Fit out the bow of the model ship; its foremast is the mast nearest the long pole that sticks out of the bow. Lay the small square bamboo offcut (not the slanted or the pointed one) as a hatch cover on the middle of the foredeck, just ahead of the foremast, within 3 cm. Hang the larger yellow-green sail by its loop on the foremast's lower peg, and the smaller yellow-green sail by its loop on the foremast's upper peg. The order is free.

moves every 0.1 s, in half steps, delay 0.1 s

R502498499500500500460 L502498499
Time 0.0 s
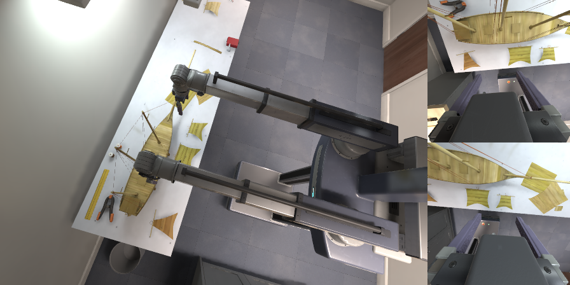C573 R485720361501600500527500596080e509657354 L462720279500600500527500596080e486657272

R512498526498500504460 L513498480500496504500
R524496565494500509460 L530496450500492512500
R539496599492500514500 L546496426501488516500
R541494606493498516460 L551494420502486518500
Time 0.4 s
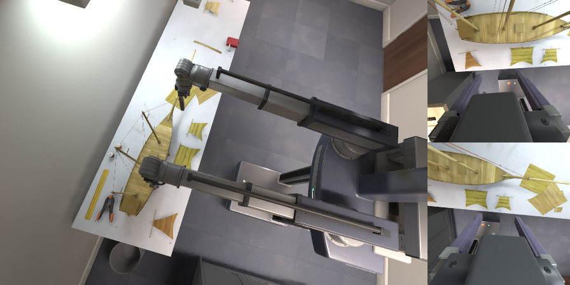C573 R488720369497600497527504596070e513657360 L465720273495600500524501597080e491657268

R541494606495498518460 L550492419502486518500
R537492604496500517460 L547492421500488519500
R537492604498500515466 L546492419500488519500
R538492601498500515500 L546490419502486518500
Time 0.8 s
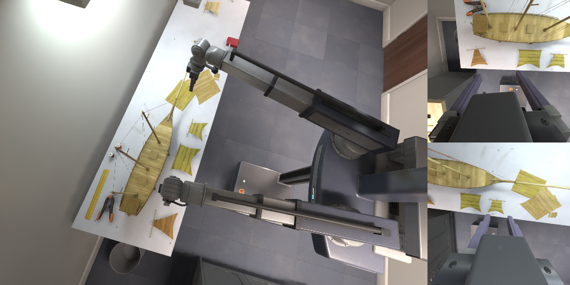C573 R496719390485599493526511596034e526657380 L475719257483598500515503599080e508657254

R539490603499500517500 L548488418502486518500
R539488603502500518500 L549488420500486519500
R538488606502500518500 L549486420500486519500
R538486606503500517500 L548486418500486519500
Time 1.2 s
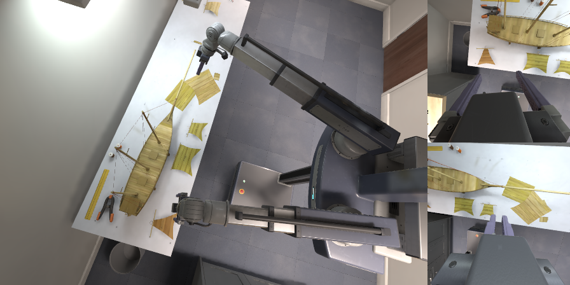C573 R503717411474596492524514596014e538657399 L485717241470596499504503600080e526657240

R538486606503500517500 L546484419501486516500
R538486606506502517500 L548484418501486516500
R538484606506502517500 L548484418500486519500
R540484605509500518500 L548482418500488519500
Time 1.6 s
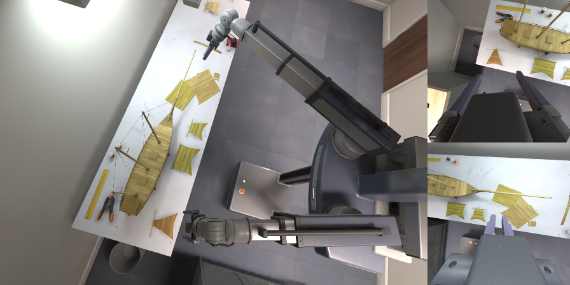C573 R510715433462592495523514596014e550657417 L494714224459591496494502600080e542657228

R540482605509500518500 L546480419500488519500
R539480608511500517500 L546480419501486516500
R538480609511500517500 L536484437501488513500
R539480608512502516500
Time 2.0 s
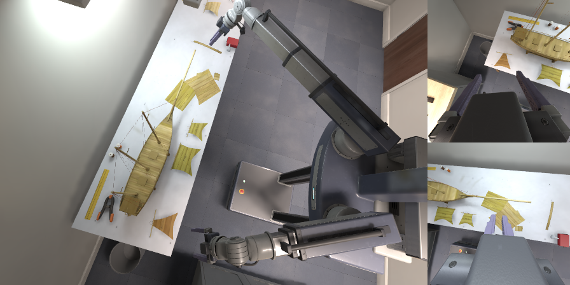C573 R518712455451587500521511597014e563657433 L503711208449586492485500599080e558657218

R538480606512502516500 L503496493
R537480604514500515500
R538478606516500514500
R539476603516502514500
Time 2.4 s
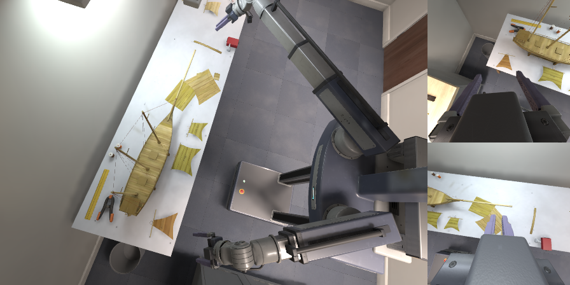C573 R526708477442581508520505598014e574657448 L504710206447585492484500599080e562657215

R529480576511502510500
R515490538
hold
R498496497
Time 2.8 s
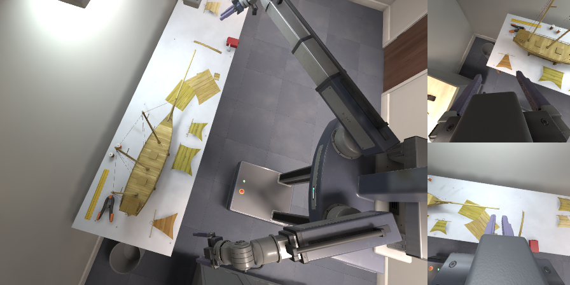C573 R530705490438577513521500598014e581657459 L505710206447585492484500599080e562657215

L501498497
hold
R499500498 L502502499
R499506498e500510500 L500508500e498510501
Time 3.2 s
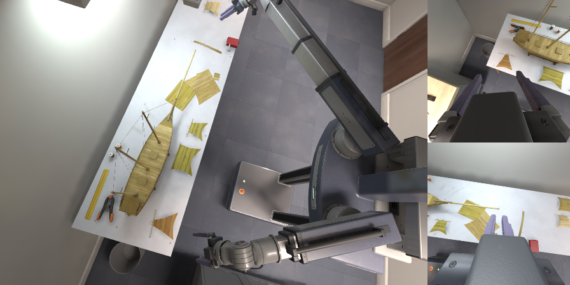C573 R530705489438577513521500598014e581657459 L505710206447585492484500599080e562657215

R499516498e500518500 L499518498e498518501
R502524499e500526500 L501524497e500526500
R502530499e502532499 L501532497e500532500
R502536499e502540499 L502538499e501540502
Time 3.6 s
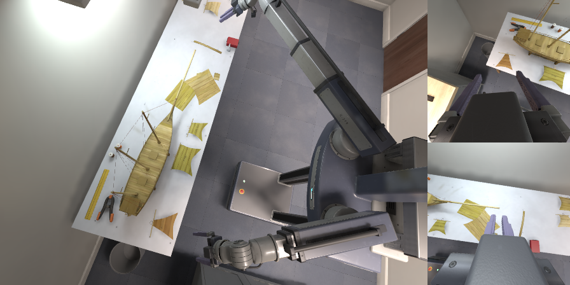C573 R530709489438577513521500598014e581660459 L505714206448585492484500599080e562660215

R499542498e500544500 L499544498e498544501
R499548498e496546500 L499550498e496546500
R499556498e494548502 L499556498e493548500
R500558500e494548502 L502560499e493548500
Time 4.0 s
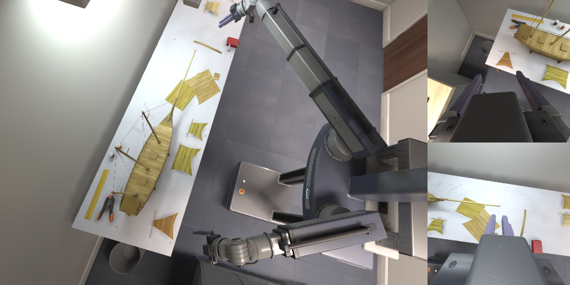C573 R530718489438578513521500598014e581668459 L504723206448585492484500599080e562668215

R500556500e497548502 L502558499e496548500
R501554497e498548501 L502556499e496548500
R501552497e502548499 L500554500e498548501
R501552497e500548500 L499556498e498548501
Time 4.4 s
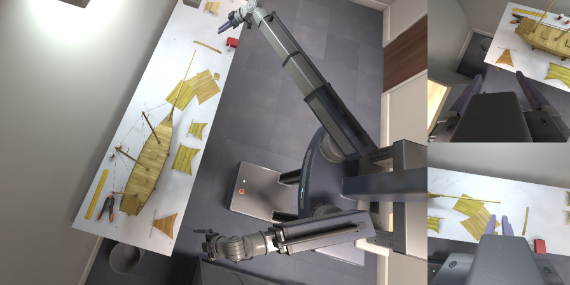C573 R530729489439579513521500598014e580678459 L505733206449586492484500599080e561678215

R500552500e500548500 L499556498e497548499
R500552500e500548500 L501554497e500548500
R502552499e500548500 L502554499e501548502
R502552499e500548500 L502554499e498548501
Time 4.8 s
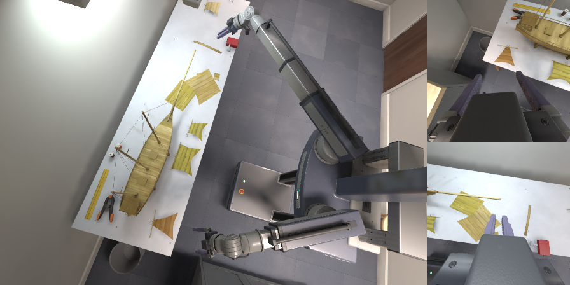C573 R530739489439578513521500598014e580688459 L505743206449586492484500599080e561688215

R501552497e500548500 L500556500e498548501
R499554498e498548501 L499556498e497548499
R499554498e497548499 L499556498e497548499
R500550500e500548500 L501554497e500548500
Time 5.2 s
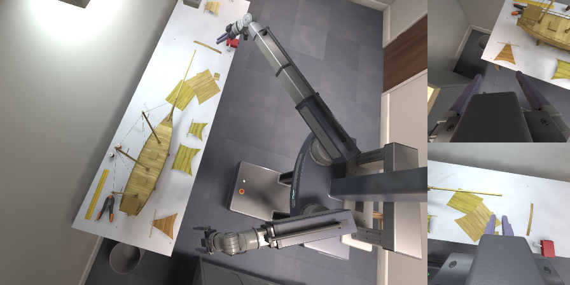C573 R530749489439579513521500598014e580698459 L504753206449586492484500599080e561698215

R502550499e500548500 L502554499e500548500
R502552499e500548500 L502554499e498548501
R501554497e497548499 L500556500e498548501
R499554498e497546499 L499556498e496546500
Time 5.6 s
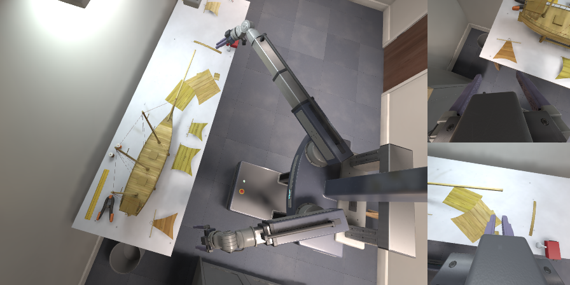C573 R530759489439578513521500598014e581709459 L505763206449586492484500599080e561709215

R499552498e498546501 L499556498e497546499
R500552500e498548501 L501556497e498548501
R502552499e500548500 L500554500e498548501
R502552499e500548500 L500554500e501548502
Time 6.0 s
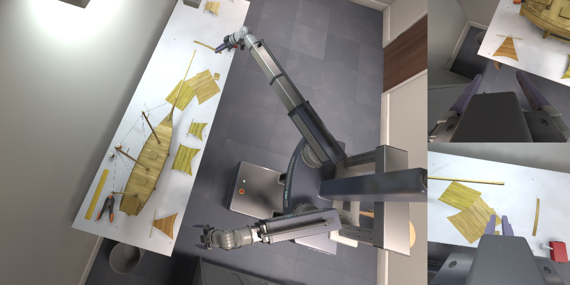C573 R530769489439578513521500598014e580718459 L505774206449586492484500599080e561718215

R500550500e500548500 L500552500e501548502
R500552500e500548500 L502556499e500548500
R500552500e498548501 L502556499e498548501
R501552497e499548498 L501556497e497548499
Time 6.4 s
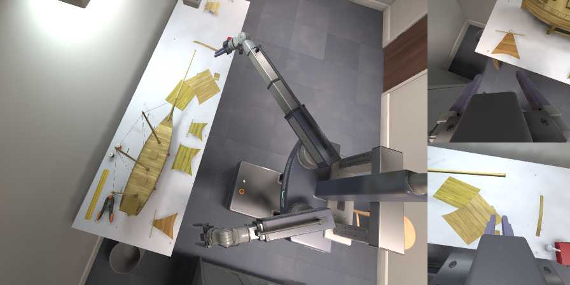C573 R530779490439578513521500598014e580728459 L505783206449586492484500599080e561728215

R501552497e499548498 L499554498e498548501
R499552498e500548500 L499554498e498548501
R500552500e498548501 L500556500e498548501
R500552500e498548501 L502556499e498548501
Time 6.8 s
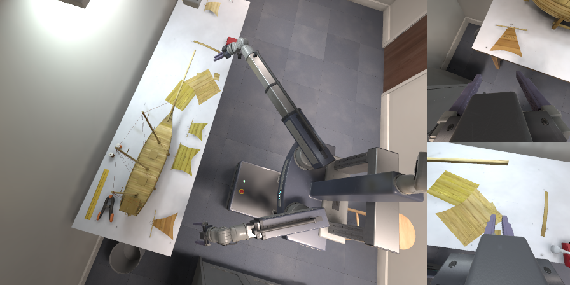C573 R530789489439578513521500598014e580738459 L504793206449586492484500599080e561738215

R502552499e500548500 L502554499e500548500
R501548497e502548499 L499550498e503548501
R499542498e505548497 L499544498e506548501
R500534500e506542498 L500536500e506542501
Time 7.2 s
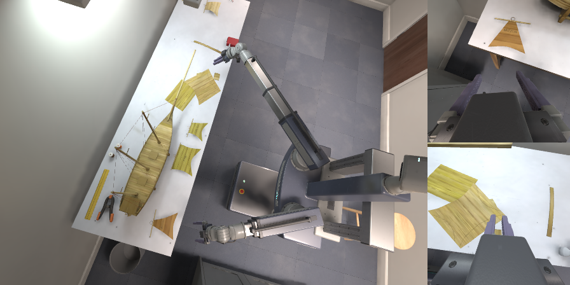C573 R530799489439578513521500598014e581748459 L504803206448585492484500599080e561748215

R500524500e503530501 L502526499e504530502
R502514499e502518499 L500516500e501518502
R499506498e500510500 L499508498e500510500
hold
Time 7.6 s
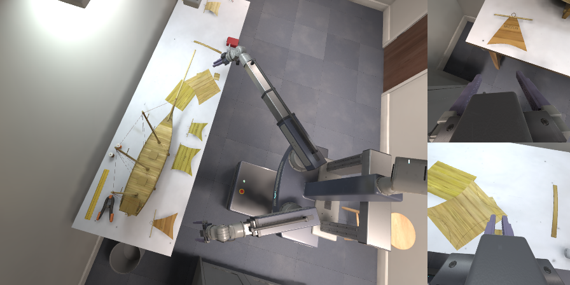C573 R530804489438577513521500598014e581755459 L505808206448585492484500599080e562755215

R500498500
hold
L502500499
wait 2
R501504497e502508499 L500506500e501508502
R501518497e502522499 L500520500e501522502
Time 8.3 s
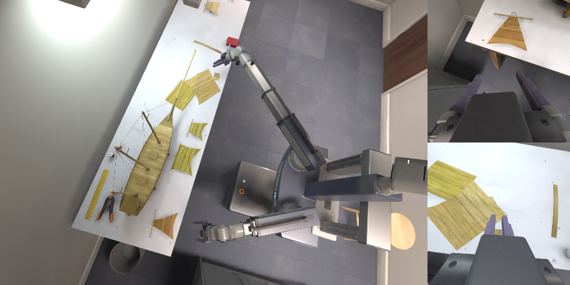C573 R530804489438577513521500598014e581755459 L505809206448585492484500599080e562755215

R500536500e500536500 L500538500e498536501
R500550500e497546502 L499552498e496546500
R500560500e492548503 L499562498e490548499
R499556498e494548502 L501558497e493548500
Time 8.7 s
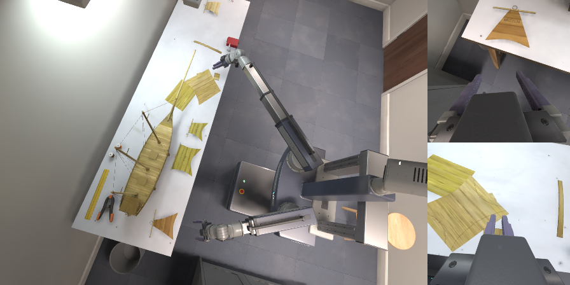C573 R530812489438578513521500598014e581762459 L504816206448585492484500599080e562762215

R499554498e497548499 L502556499e498548501
R501552497e500548500 L502554499e500548500
R502548499e502548499 L500550500e501548502
R500536500e506544498 L500538500e507544503
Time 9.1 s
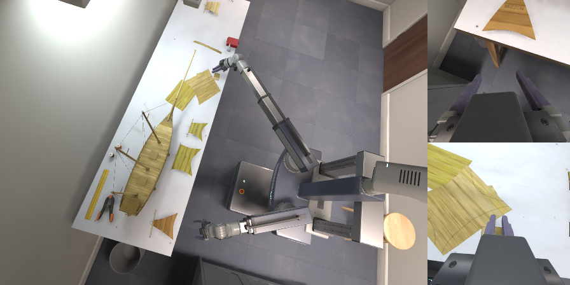C573 R530822489439578513521500598014e580772459 L505827206449586492484500599080e561772215

Re506526498 L500520500e506526501
Le503506501
hold
hold
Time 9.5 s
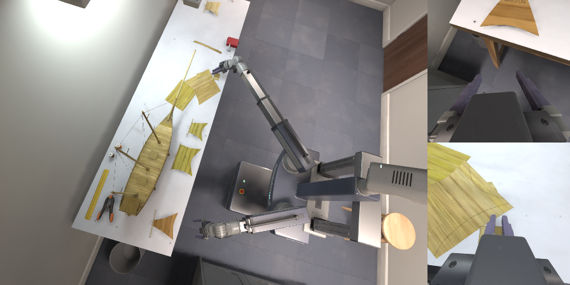C573 R530826489438577513521500598014e581778459 L505831206448585492484500599080e562778215

hold
R499514498498502489500
R498528497496502479500
R498528497496502479500
R503518498498502485500
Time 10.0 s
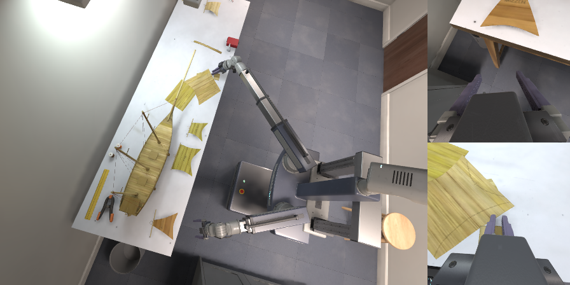C573 R530829489444582512522500598014e578777459 L505831206448585492484500599080e562777215

R505508497497500492500
R508506497
R514506496
R523504495
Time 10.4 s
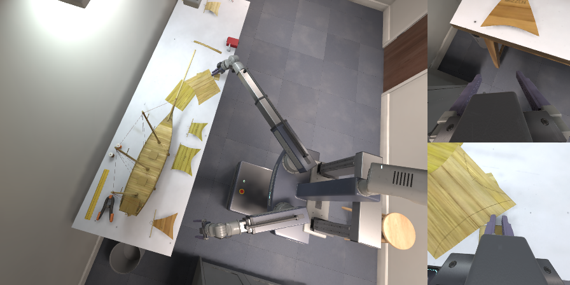C573 R530831489449585511522501597014e575777460 L505830206448585492484500599080e562777215

R544504491
R562504487
R567504486
R558504487
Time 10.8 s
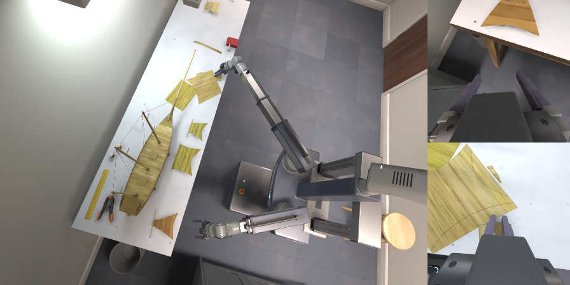C573 R537830487448585511522501597014e582777458 L505831206448585492484500599080e562777215

R547504492
R536504494
R526504496
R519502497502500499500
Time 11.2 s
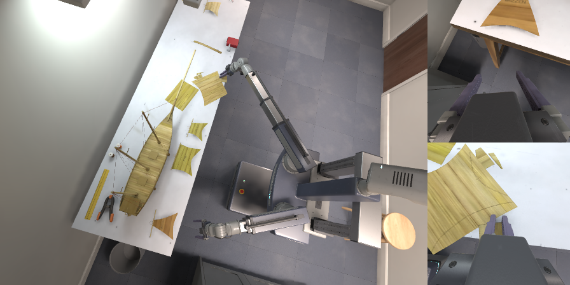C573 R547830485448585511522501597014e590777456 L505831206448585492484500599080e562777215

R512488500505500511500
R507470500506502525512
R507466496494516528500
R511472491479530523500
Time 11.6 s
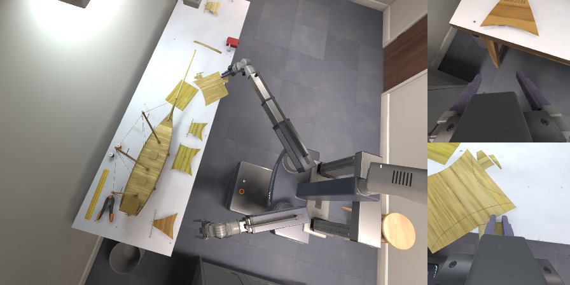C573 R549828485442580513523501597014e596778454 L505831206448585492484500599080e562778215

R511480491468538520500
R515480493465540520500
R516480492463540521500
R515480490463540521500
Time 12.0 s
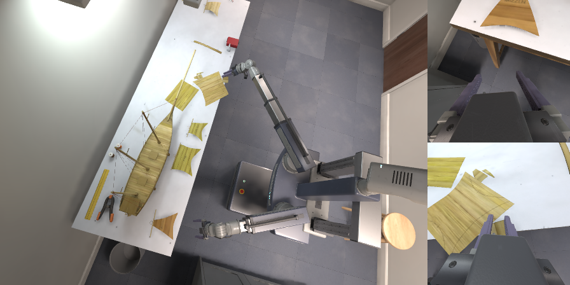C573 R551824483434574513543523587026e603777452 L505831206448585492484500599080e562777215

R514478491463538521500
R515478493463536521500
R517478494463536521500
R517478494461536520500
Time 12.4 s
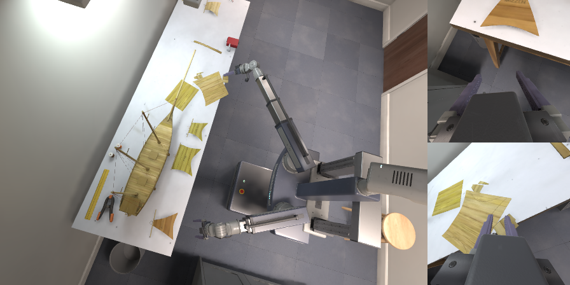C573 R554820482428568514559550563026e609777450 L505831206448585492484500599080e562777215

R517478494461536520500
R517478494461534520500
R517476494461534520500
R517476494459532521500
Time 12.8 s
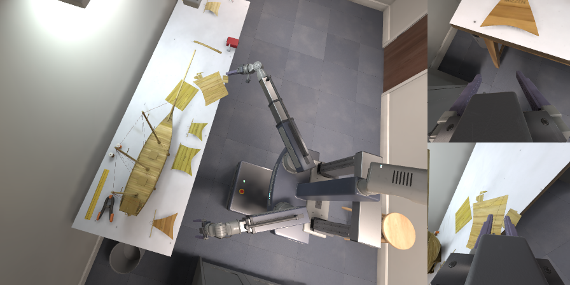C573 R558816481422561515562572531026e615777448 L505831206448585492484500599080e562777215

R518476495459532521500
R518476495461530520500
R511484495475518513500
R505492497490508506500
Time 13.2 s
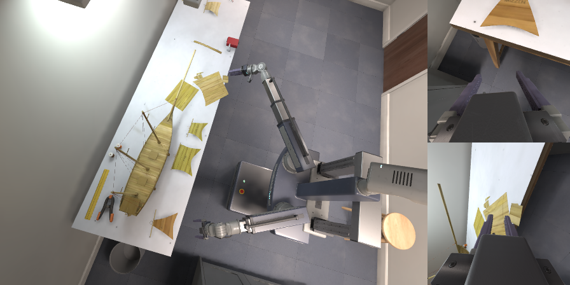C573 R562812480418554516554584495026e621777446 L505831206448585492484500599080e562777215

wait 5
R499498498
hold
hold
hold
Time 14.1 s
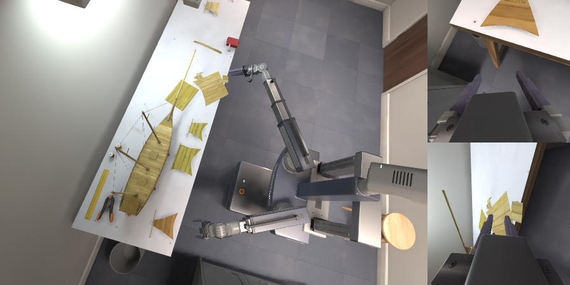C573 R562811479417553517552585489026e622777445 L505831206448585492484500599080e562777215

R478510488498500494500
R456520476498498489500
R442524468498498485500
R445526469498498485500
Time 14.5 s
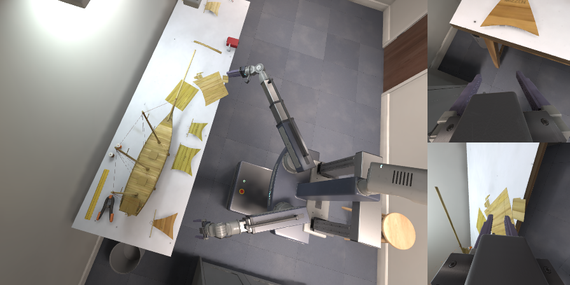C573 R557813476419557516556582489026e617777443 L505831206448585492484500599080e562777215

R443528465497500483500
R444528464497500483500
R447528465497500483500
R447530465495500482500
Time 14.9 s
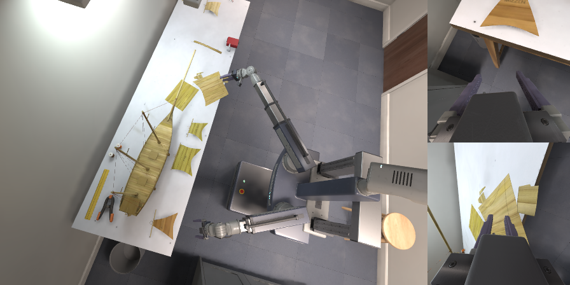C573 R546819470427567514565575487026e604777439 L505831206448585492484500599080e562777215

R442536461495500477500
R442540461495500473500
R457534473496500474500
R478522488497500483500
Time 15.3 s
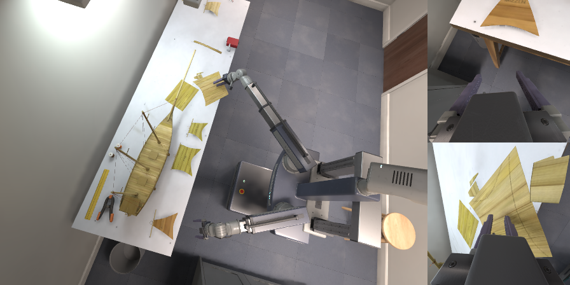C573 R534827462439578512577562485026e588777434 L505831206448585492484500599080e562777215

R486510500499498491500
R478506502498494497500
R457506506499490498500
R441506511498488501500
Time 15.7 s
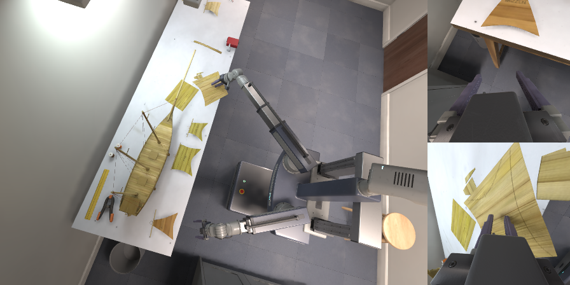C573 R532828462444582510581557486024e581777434 L505830206447585492484499599080e562777215

R433506514498490501500
R440502514499492503500
R457490511501494513500
R479476508502496522500
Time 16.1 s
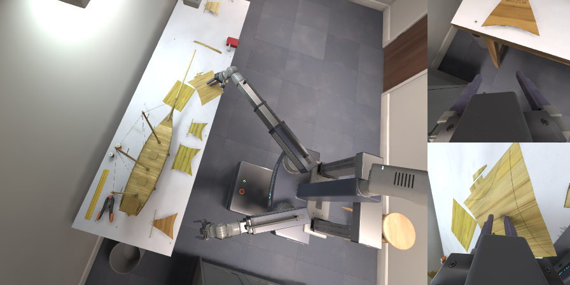C573 R522828463443582507582557491025e572777439 L505830206447585492484499599080e562777215

R509466511503498527500
R537460514502500525500
R548460517503500524500
R554464518502500522500
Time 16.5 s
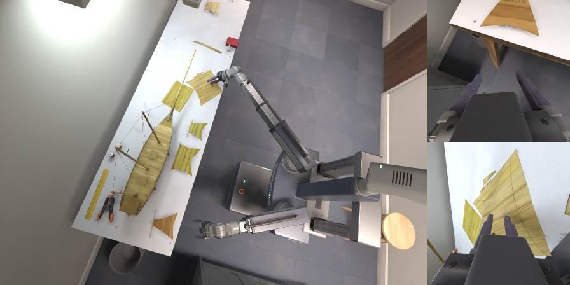C573 R525823466431572507571570492026e580778440 L505831206448585492484500599080e562778215

R573468522503500519500
R594470528502502518500
R607472532502502515500
R608472533502502515500
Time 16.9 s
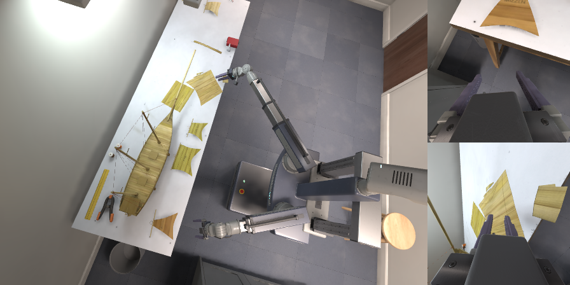C573 R541817471422562509562578493026e597777442 L505831206448585492484500599080e562777215

R607472532502502515500
R599474530501502513500
R566482518501502509500
R526492507
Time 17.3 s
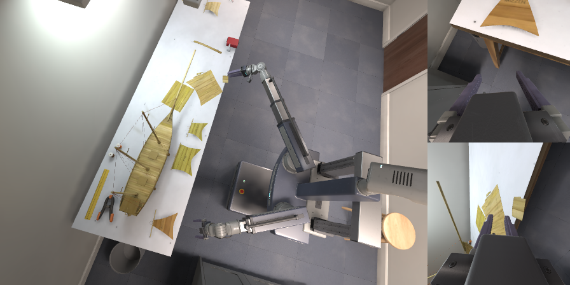C573 R562812477417554510554584493026e619777446 L505831206448585492484500599080e562777215

hold
hold
hold
R500502500 L499504498
R500514500e500516500 L499516498e500516500
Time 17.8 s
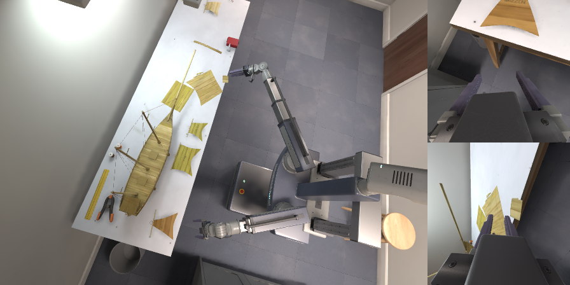C573 R563811478416554511553584493026e622777447 L505831206448585492484500599080e562777215

R500530500e500532500 L500532500e500532500
R499546498e497544499 L502548499e497544499
R499558498e496548500 L500558500e493548500
R499558498e496548500 L499560498e493548500
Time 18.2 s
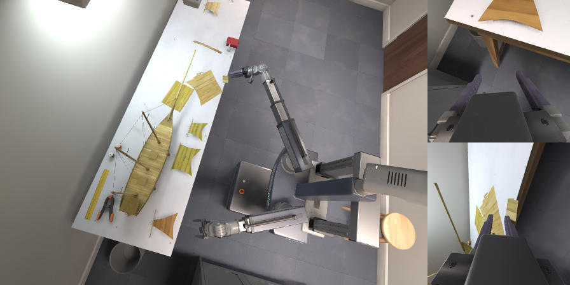C573 R563817478416554511553584493026e622783447 L505836206448585492484500599080e562783215

R500554500e498548501 L500558500e496548500
R500550500e500548500 L502554499e500548500
R500546500e502548499 L500550500e503548501
R499534498e504544500 L499538498e508544502
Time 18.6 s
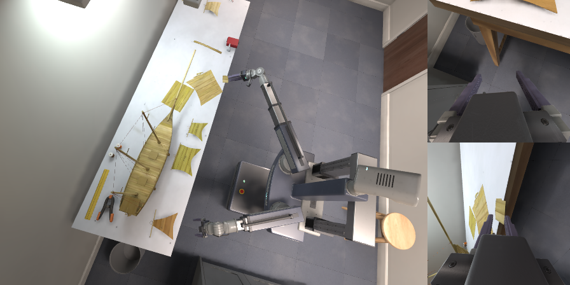C573 R563828478417555511555584493026e622793447 L505847206449586492484500599080e561793215

R500518500e503526498 L499522498e506526501
hold
L500498500
hold
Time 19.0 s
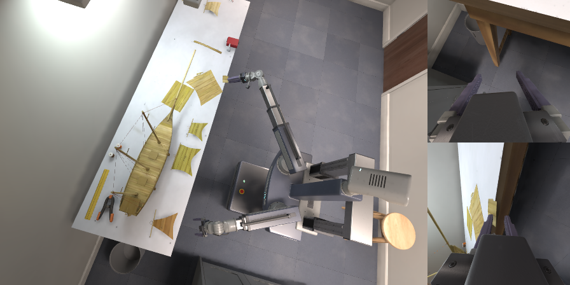C573 R563833478416553511553585493026e622799447 L505852206448585492484500599080e562799215

hold
hold
R478498499500492500500
R460498500500484500500
R461498501500486500500
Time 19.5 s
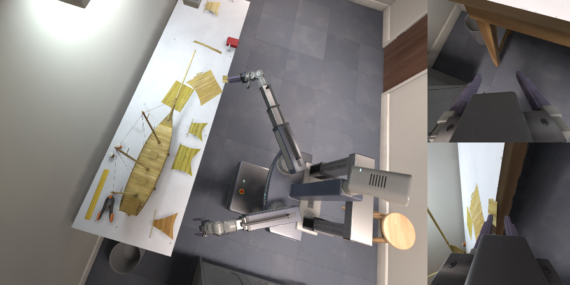C573 R562832478416553510553585494026e622799448 L505852206448585492484500599080e562799215

R479496501
R494486499500500504500
R499478498502500511500
R502474499501500513500
